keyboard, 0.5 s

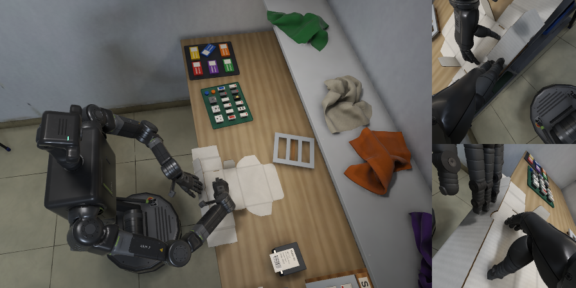R 53 1419 468, 1 100 4, -16 -3 99, 96, tips 15 -12 122, 21 106 124, 3 107 125, -13 107 122, -28 102 103. L -129 1362 469, -37 93 1, -93 -37 1, 29, tips 56 -104 74, 27 -143 97, 4 -152 104, -18 -147 95, -40 -123 85. Base. Camera 2234, 3 88 47, 100 -3 0

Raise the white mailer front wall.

R> x7 thumb 1 2 0 middle 1 0 0 L> d10 f2 w2 j3 z3 middle 1 -1 -2 ring 0 2 3
